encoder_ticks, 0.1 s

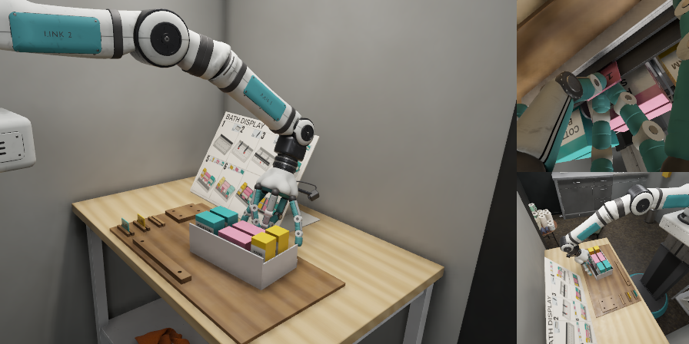R joints 15 81 45 -9 80 169, 625 -193 76, -47 -3 -88, -89 2 46, 1, tips 0 -8 147, 89 -29 145, 6 5 149, -7 6 148, -89 -29 145. Torso joints 885. Base. Camera -63 -767 518, 72 62 -32, 67 -74 4
2223,2973,2559,1950,2962,3971,1,0,-8,147,89,-29,145,6,5,149,-7,6,148,-89,-29,145,885,0,0,2048

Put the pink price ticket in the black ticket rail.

2223,2973,2559,1950,2961,3971,0,0,-9,147,89,-29,145,6,5,148,-8,6,148,-89,-29,145,885,0,0,2048
